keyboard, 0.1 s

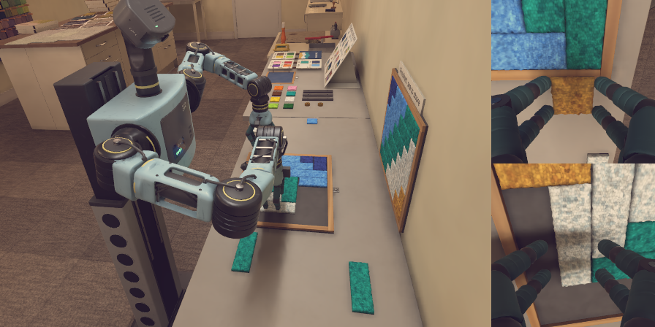R 40 661 842, 3 99 10, 24 -11 97, 51, tips 19 -34 131, 19 33 131, -19 33 131, -19 -34 131. L 18 650 1187, 0 100 1, -98 -1 20, 43, tips 19 29 131, 19 -30 131, -19 -30 131, -19 30 131. Base. Camera 711, -4 53 85, 100 7 0

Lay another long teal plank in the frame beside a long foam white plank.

R> d11 r1 s18 e5 L> d4 s23 x15
